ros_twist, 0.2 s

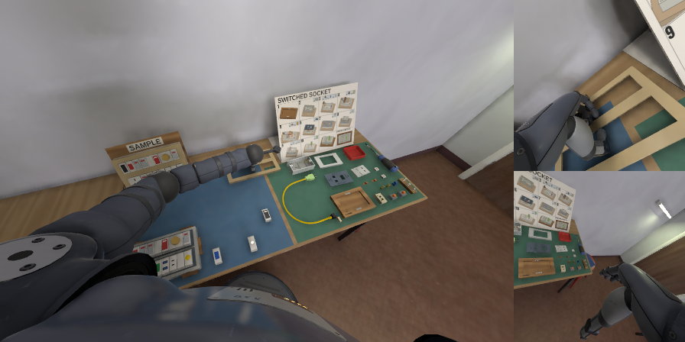R 360 -471 351, 0 0 -100, 97 -25 0, 96, tips 15 -12 123, 21 106 124, 4 106 125, -13 107 122, -28 104 102. L 625 163 3, 0 0 -100, -85 -52 0, 13, tips 17 -27 106, 17 -67 108, 6 -44 75, -10 -40 66, -21 -39 60. Base. Camera 122 16 656, 59 14 -80, 23 -97 0

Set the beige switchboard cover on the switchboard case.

right_twist: {linear: {x: 0.000, y: 0.000, z: 0.000}, angular: {x: 0.00, y: 0.00, z: 0.00}}
right_gripper: {position: 0.096}
right_thumb: {thumb_x: 0.000, thumb_y: 0.000, thumb_z: 0.000}
right_index: {index_x: 0.000, index_y: 0.000, index_z: 0.000}
right_middle: {middle_x: 0.000, middle_y: 0.000, middle_z: 0.000}
right_ring: {ring_x: 0.000, ring_y: 0.000, ring_z: 0.000}
right_little: {little_x: 0.000, little_y: 0.000, little_z: 0.000}
left_twist: {linear: {x: 0.000, y: 0.000, z: 0.000}, angular: {x: 0.00, y: 0.00, z: 0.00}}
left_gripper: {position: 0.010}
left_thumb: {thumb_x: 0.000, thumb_y: 0.000, thumb_z: 0.000}
left_index: {index_x: 0.001, index_y: 0.017, index_z: 0.001}
left_middle: {middle_x: 0.000, middle_y: 0.000, middle_z: 0.000}
left_ring: {ring_x: 0.000, ring_y: 0.000, ring_z: 0.000}
left_little: {little_x: 0.000, little_y: 0.000, little_z: 0.000}
cmd_vel: {linear: {x: 0.000, y: 0.000}, angular: {z: 0.00}}
